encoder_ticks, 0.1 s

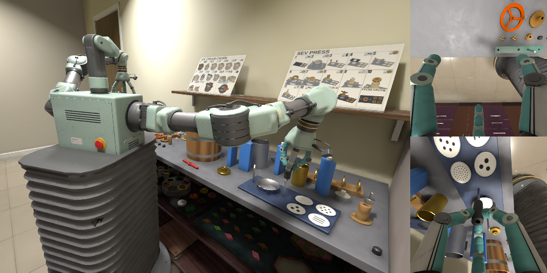R joints 81 125 -71 75 -117 125 -11, 58 -726 939, 20 14 -97, -19 98 10, 15, tips 0 -17 146, 13 7 146, -13 7 145. L joints 129 31 -117 61 -105 128 -110, 559 291 1100, 0 0 -100, 0 -100 0, 142, tips 0 82 147, 71 -41 147, -71 -41 147. Torso joints 245. Base. Camera -600 -573 1213, 93 22 -28, 24 -97 4
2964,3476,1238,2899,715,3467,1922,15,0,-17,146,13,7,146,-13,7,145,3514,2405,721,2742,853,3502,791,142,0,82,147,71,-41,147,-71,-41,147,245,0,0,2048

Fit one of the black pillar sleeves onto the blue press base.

3004,3477,1191,2910,715,3435,1939,1,0,-3,139,0,-6,136,-1,0,139,3514,2405,721,2742,853,3502,792,142,0,82,147,71,-41,147,-71,-41,147,245,0,0,2048
